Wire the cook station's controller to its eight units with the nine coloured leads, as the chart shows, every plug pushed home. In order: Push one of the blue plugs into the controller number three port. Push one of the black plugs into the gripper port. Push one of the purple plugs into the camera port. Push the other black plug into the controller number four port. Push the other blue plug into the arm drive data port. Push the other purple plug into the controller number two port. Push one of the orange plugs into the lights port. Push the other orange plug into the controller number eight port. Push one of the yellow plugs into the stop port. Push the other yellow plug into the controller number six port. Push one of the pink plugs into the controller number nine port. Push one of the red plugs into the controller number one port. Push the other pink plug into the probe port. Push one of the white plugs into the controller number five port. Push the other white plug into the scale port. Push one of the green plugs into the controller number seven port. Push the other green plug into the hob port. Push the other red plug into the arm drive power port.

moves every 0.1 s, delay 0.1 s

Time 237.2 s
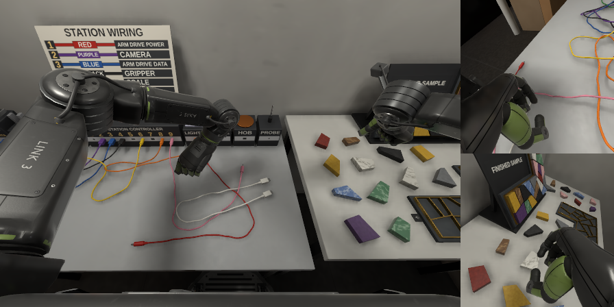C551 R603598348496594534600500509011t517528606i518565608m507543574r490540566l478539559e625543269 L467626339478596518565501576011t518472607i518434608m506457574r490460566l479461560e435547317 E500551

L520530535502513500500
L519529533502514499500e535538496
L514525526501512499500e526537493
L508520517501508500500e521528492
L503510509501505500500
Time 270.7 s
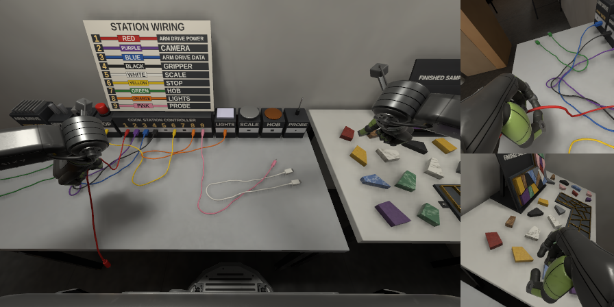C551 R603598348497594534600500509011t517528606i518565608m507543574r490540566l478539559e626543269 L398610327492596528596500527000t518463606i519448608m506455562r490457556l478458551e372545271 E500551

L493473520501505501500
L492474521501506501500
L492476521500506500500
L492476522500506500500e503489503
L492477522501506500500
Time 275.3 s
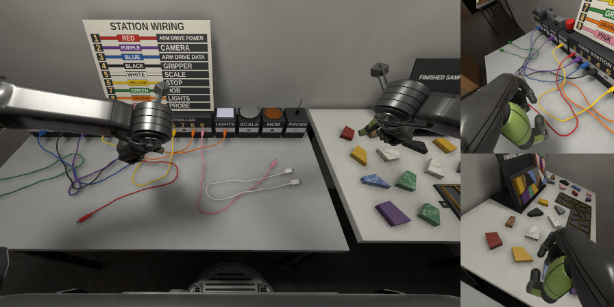C551 R603598348496594534600500509011t517528606i518565608m507543574r490540566l478539559e626543269 L442603335504596529599500487012t518472606i518434607m506457574r490459566l478461560e396534300 E500551

hold
L499499498
hold
hold
hold
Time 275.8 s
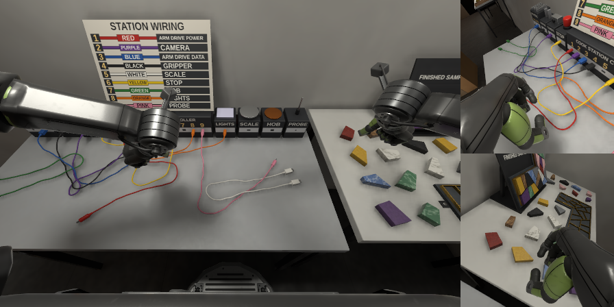C551 R603598348496594534600500509011t517528606i518565608m507543574r490540566l478539559e626543269 L444604334504596529599500485012t518472606i518434607m506457574r490459566l478461560e399533301 E500551

R488506500500503500500
R476514501500506500500
R464521503499509500500
R458525504499511500500
R455526504499512500500
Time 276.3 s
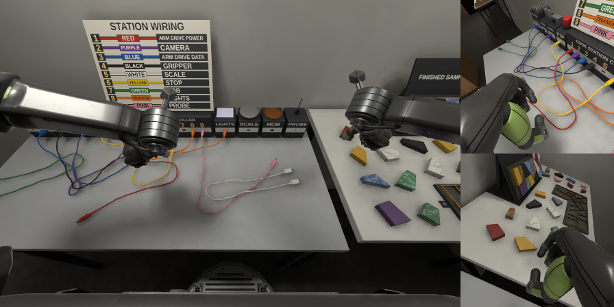C551 R592605349500594533600501499011t517528606i518565608m507543574r490540566l478539559e621543279 L444604334504596529599500485012t518472606i518434607m506457574r490459566l478461560e399533301 E500551

R456525503499512500500
R455524503499512500500
R455524503499511500500e456509538
R456525503499511500500e453504534
R457526503499512501500e450503531 Le500500500
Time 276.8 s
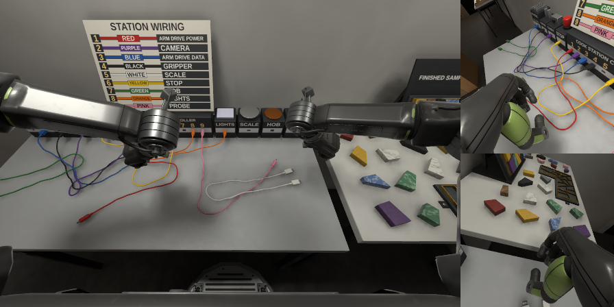C551 R569620352507595531597500477011t517528606i518565608m507543574r490540566l478539559e601550301 L444605334504596529599500485012t518472606i518434607m506457574r490459566l478461560e399533301 E500551

R458528503499511501500e451512525
R459528503499511501500
R461530503499511501500
R462530503499511500500
R469525502500510500500
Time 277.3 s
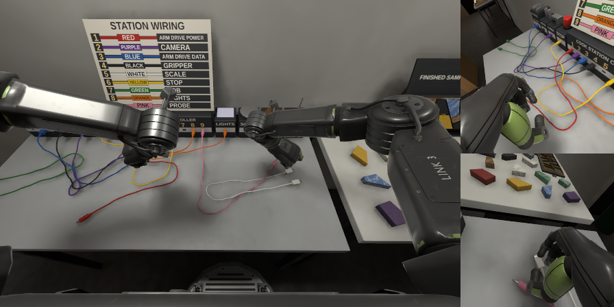C551 R547636354513596526590500456011t517528606i518565608m507543574r490540566l478539559e576557314 L444604334504596529599500485012t518472606i518434607m506457574r490459566l478461560e399532301 E500551

R479517501500508501500
R490508500
hold
hold
hold
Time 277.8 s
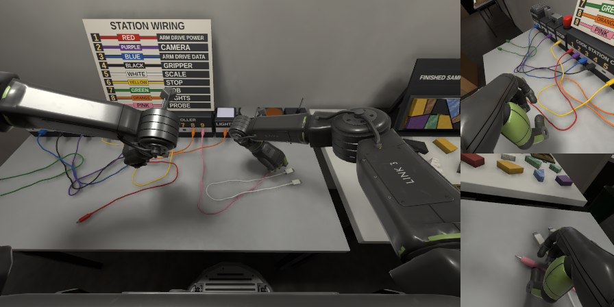C551 R539642354515596525585500448011t517528606i518565608m507543574r490540566l478539559e563565315 L444604333504596529599500485012t518472606i518434607m506457574r490459566l478461560e399532301 E500551

R501499499
hold
R501500499
R502500499
hold
R502499499
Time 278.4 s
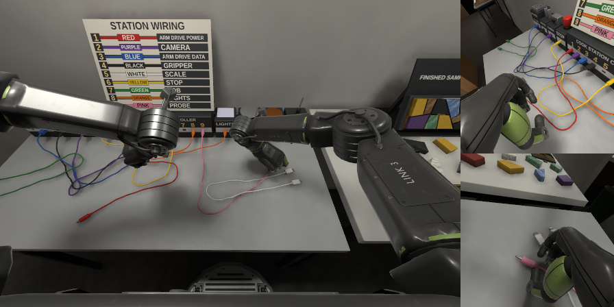C551 R539642354515596525586500448011t517528606i518565608m507543574r490540566l478539559e563565315 L444604334504596529599500485012t518472606i518434607m506457574r490459566l478461560e399532301 E500551

hold
hold
R503501501501501500500
R506504502
R508507503500501499500
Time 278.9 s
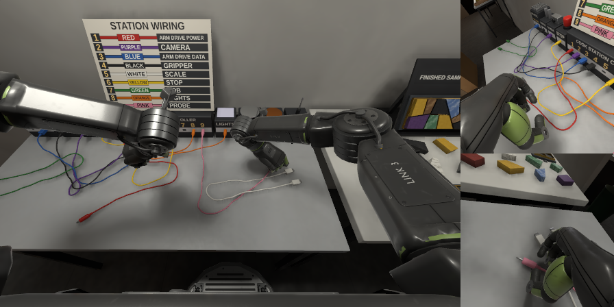C551 R540643355515596525585500447011t517528606i518565608m507543574r490540566l478539559e564565315 L444604334504596529599500485012t518472606i518434607m506457574r490459566l478461560e399532301 E500551

R507509503500501499500
R504510502
R503511500
R501508499
R501504499
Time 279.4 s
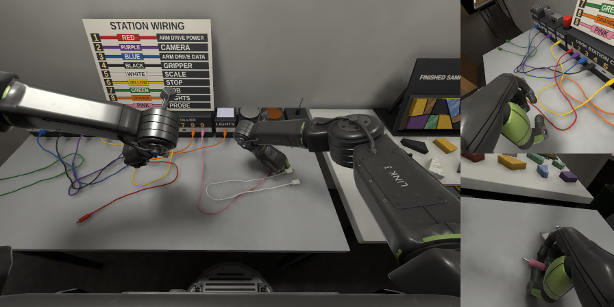C551 R543649356516595525585499447011t517528606i518565608m507543574r490540566l478539559e563568314 L444604334504596529599500485012t518472606i518434607m506457574r490459566l478461560e399532301 E500551

R500501499
hold
hold
Rt501500501
R501500499
hold
R501501499
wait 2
R501500499t500505500i501495500
